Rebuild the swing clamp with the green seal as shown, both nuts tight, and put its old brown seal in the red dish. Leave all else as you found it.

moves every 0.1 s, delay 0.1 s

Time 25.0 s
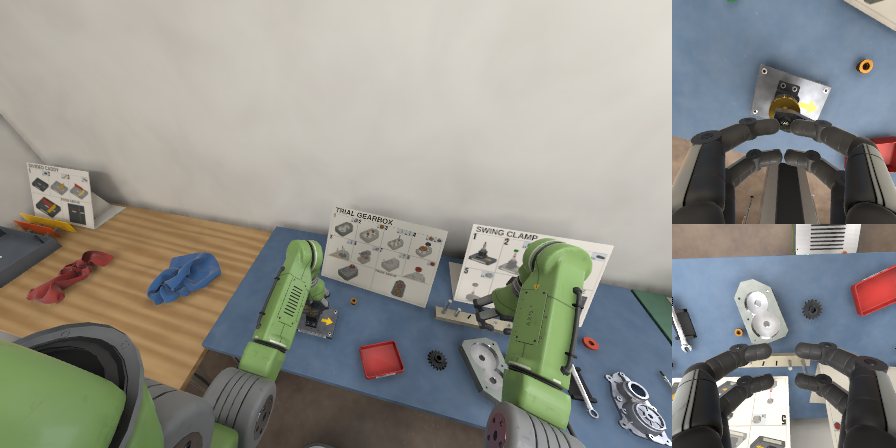C543 R601652319500600500403500525022t518481631i518519630m482519630r482481631e565613255 L479678345500600500600500502011t518514630i518487631m482492630r482508631e459623271

Lt500497499i500505498m500502498r500498498
Lt500495498i500508497m500504496r500495496
Li500508497
L501500499t500497499m500504498
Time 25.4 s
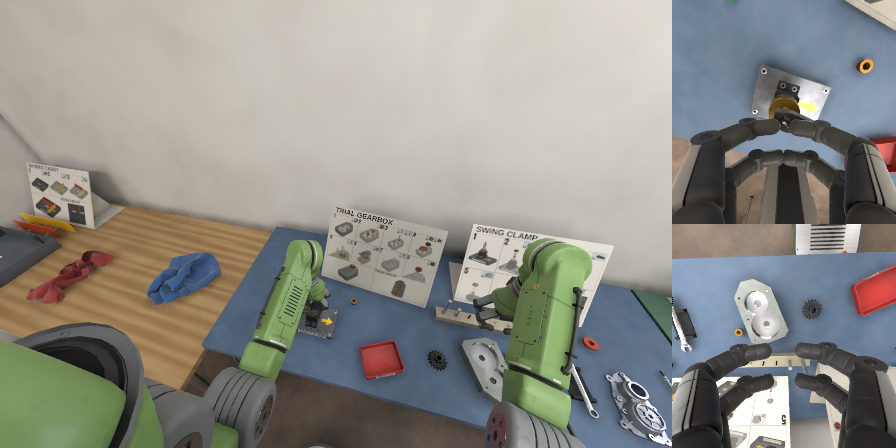C543 R601652319500600500403500525022t518481631i518519630m482519630r482481631e565613255 L479678345500600500600500502008t518512630i518488631m482494629r482506630e459623271

hold
hold
L503500500500486500500
L505500500500471500500
L507500501500457500500
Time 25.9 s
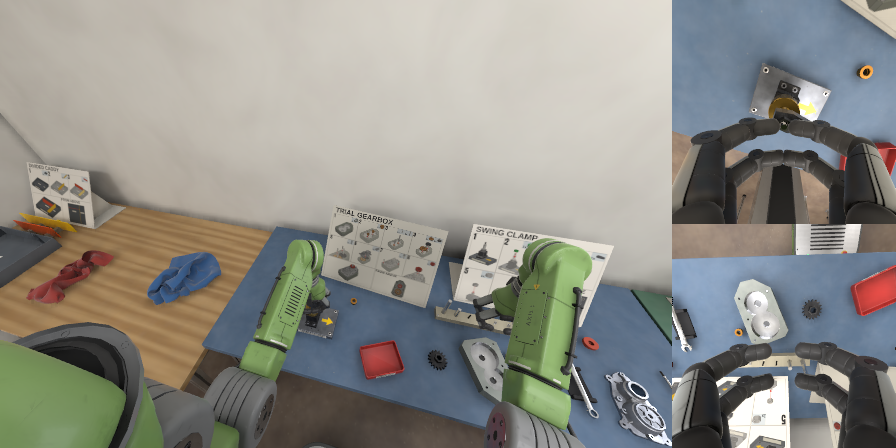C543 R601652319500600500403500525022t518481631i518519630m482519630r482481631e565613255 L480678345500600500599500514008t518511630i518488631m482494630r482506630e459623271

L508500503500448500500
L507500505500443500500
L506500506500441500500
L505500507500441499500
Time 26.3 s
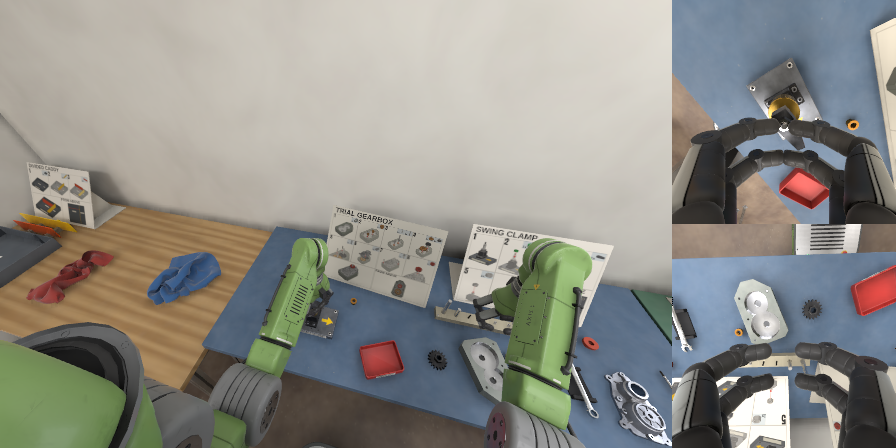C543 R601652319500600500403500525022t518481631i518519630m482519630r482481631e565613255 L483678347500600500564500577008t518511630i518488631m482494630r482506630e460626273

L503500508500442499500
L501501508500442500500
L499501508500442500500e502504509
L498500507500442500500
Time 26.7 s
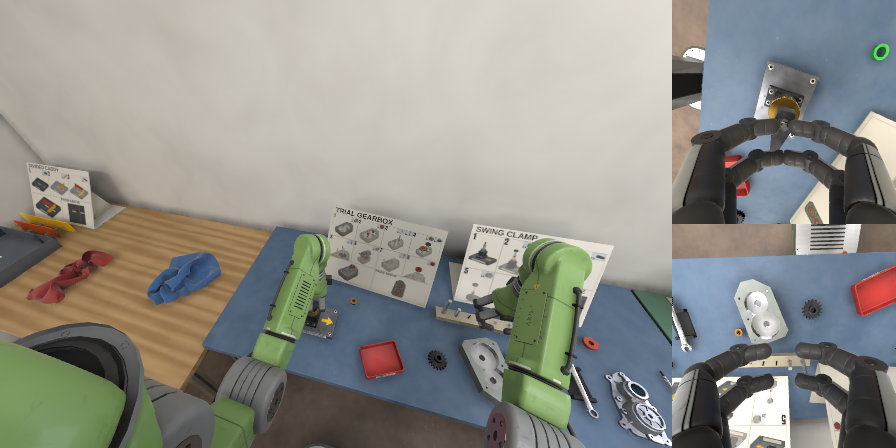C543 R601652319500600500403500525022t518481631i518519630m482519630r482481631e565613255 L484678350500600500486500599008t518512630i518488631m482494630r482506630e461629277

L496500507500442500500
L494501506500442500500
L493501505500442500500i500508496r500495497
L492501503500442500500t500496498m500505497r500494497
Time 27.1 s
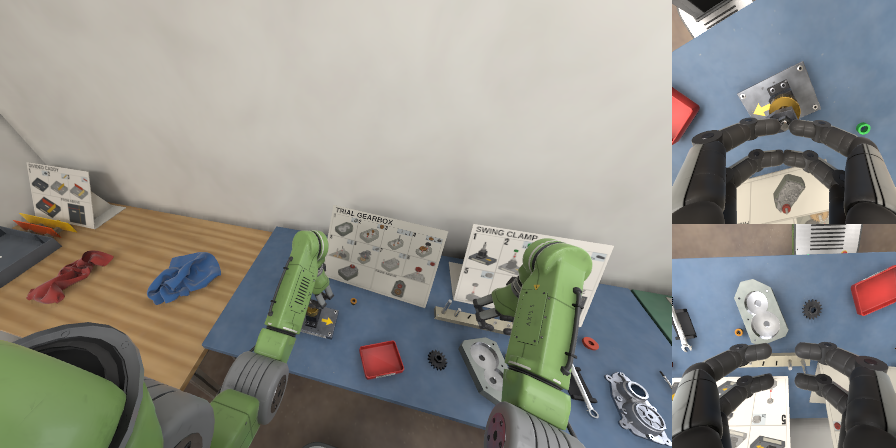C543 R601652319500600500403500525022t518481631i518519630m482519630r482481631e565614255 L482678353500600500418500557008t518512630i518489631m482494630r482506630e462631280

L491501501500442500500t500495498i500509495m500506496r500494496
L491501499500442500500
L491501497500442500500t500494498i500509495m500507496r500493496
L492501495501441500500
